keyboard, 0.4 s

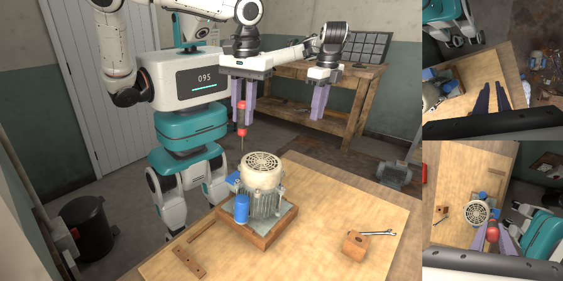R 80 264 592, 0 100 0, -77 0 64, 28. L 354 328 746, 0 100 0, 81 0 58, 18. Base. Camera 597, -1 49 87, 100 2 0

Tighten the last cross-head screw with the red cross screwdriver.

R> d1 r2 q38 x28
